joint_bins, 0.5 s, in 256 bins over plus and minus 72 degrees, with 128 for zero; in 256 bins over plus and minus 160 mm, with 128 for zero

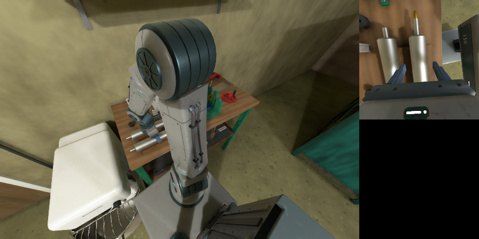R joints 18 6 23 140 -23 39 -59, 355 -24 65, -2 -20 -98, -99 14 -1, 72. Torso joints 478. Base. Head -38 50. Camera -16 103 635, 51 -40 -76, -62 -78 0

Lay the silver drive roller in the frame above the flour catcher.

120 138 128 129 117 121 147 167 128 128 128 128 128 128
